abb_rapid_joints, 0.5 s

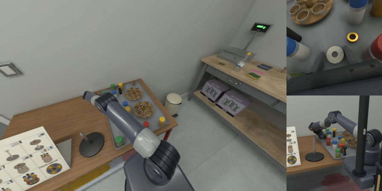R joints -24 81 30 -39 94 124, 651 108 20, -6 -71 -71, -100 8 0, 53. Torso joints 501. Base. Camera 14 118 708, 63 -31 -71, -45 -89 0
MoveAbsJ [-23.7,80.8,29.7,-38.6,93.9,124.3], vmax, fine, tool0;
g_MoveTo 52.9;
Set_torso [500.6];
Set_base [0.0,0.0,0.0];

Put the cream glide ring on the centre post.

MoveAbsJ [-23.8,78.6,30.9,-38.7,94.4,123.6], vmax, fine, tool0;
g_MoveTo 35.5;
